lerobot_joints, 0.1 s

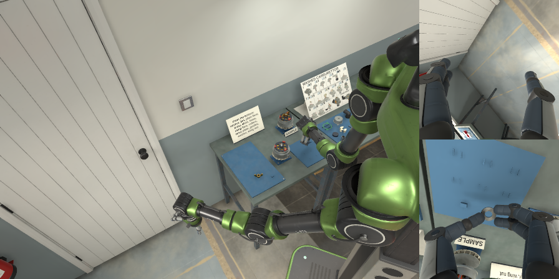R joints 52 3 81 -39 -63 -113, 302 -610 911, -2 -4 -100, 30 95 -4, 14, tips 0 -16 129, 12 15 131, -12 15 131. L joints 0 38 50 0 -99 0, 727 220 1018, 48 0 -88, -88 0 -48, 126, tips 0 75 145, 12 -74 147, -12 -74 147. Torso joints 833. Base. Camera 211 614 2184, 40 -58 -71, -89 -43 -15
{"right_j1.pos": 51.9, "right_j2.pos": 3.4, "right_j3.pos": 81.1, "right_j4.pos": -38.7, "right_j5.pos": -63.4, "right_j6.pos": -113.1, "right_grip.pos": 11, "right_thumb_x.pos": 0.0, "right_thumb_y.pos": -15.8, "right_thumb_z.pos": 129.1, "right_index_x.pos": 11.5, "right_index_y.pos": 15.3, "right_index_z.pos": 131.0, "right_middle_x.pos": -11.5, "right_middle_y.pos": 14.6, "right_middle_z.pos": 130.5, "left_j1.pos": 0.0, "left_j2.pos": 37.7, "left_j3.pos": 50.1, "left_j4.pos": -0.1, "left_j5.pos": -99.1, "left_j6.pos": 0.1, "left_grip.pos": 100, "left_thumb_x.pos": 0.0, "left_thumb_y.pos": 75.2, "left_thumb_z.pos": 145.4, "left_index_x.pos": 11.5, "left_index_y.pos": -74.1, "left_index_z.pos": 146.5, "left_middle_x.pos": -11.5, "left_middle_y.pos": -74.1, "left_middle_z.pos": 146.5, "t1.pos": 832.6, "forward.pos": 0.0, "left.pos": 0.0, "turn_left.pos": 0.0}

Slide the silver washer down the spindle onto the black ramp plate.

{"right_j1.pos": 43.4, "right_j2.pos": 5.3, "right_j3.pos": 83.7, "right_j4.pos": -39.4, "right_j5.pos": -72.4, "right_j6.pos": -109.2, "right_grip.pos": 0, "right_thumb_x.pos": 0.0, "right_thumb_y.pos": -12.2, "right_thumb_z.pos": 127.3, "right_index_x.pos": 11.5, "right_index_y.pos": 11.6, "right_index_z.pos": 128.8, "right_middle_x.pos": -11.5, "right_middle_y.pos": 12.0, "right_middle_z.pos": 128.4, "left_j1.pos": 0.0, "left_j2.pos": 37.6, "left_j3.pos": 50.1, "left_j4.pos": 0.0, "left_j5.pos": -99.1, "left_j6.pos": 0.1, "left_grip.pos": 100, "left_thumb_x.pos": 0.0, "left_thumb_y.pos": 75.2, "left_thumb_z.pos": 145.4, "left_index_x.pos": 11.5, "left_index_y.pos": -74.1, "left_index_z.pos": 146.5, "left_middle_x.pos": -11.5, "left_middle_y.pos": -74.1, "left_middle_z.pos": 146.5, "t1.pos": 832.6, "forward.pos": 0.0, "left.pos": 0.0, "turn_left.pos": 0.0}
